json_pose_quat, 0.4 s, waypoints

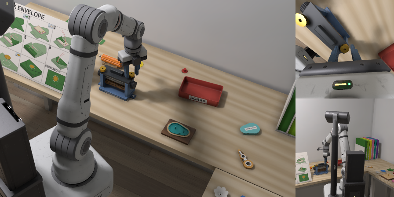R 478 179 116, 0 0 -100, 98 -22 0, 35. Base. Camera -348 -748 1205, 50 50 -70, 74 -67 6
{"arm": {"position": [0.478, 0.179, 0.116], "rotation": [0.001, -0.781, -0.624, 0.002], "gripper": 0.035}, "base": [0.000, 0.000, 0.000]}

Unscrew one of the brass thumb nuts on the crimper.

{"arm": {"rotation": [0.001, -0.891, -0.454, -0.001]}, "base": [0.001, 0.000, 0.000]}
